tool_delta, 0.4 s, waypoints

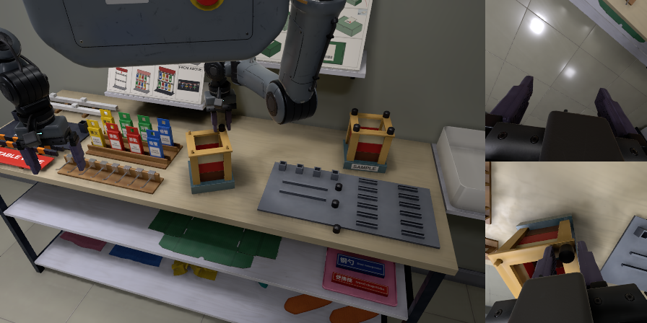R -75 602 973, 0 100 0, 98 0 20, 34. L -446 505 645, 0 100 0, 99 0 12, 94. Base. Camera 1555, -1 61 79, 100 1 0

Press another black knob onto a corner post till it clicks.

R475528469500500500503 L500500500 B500500500
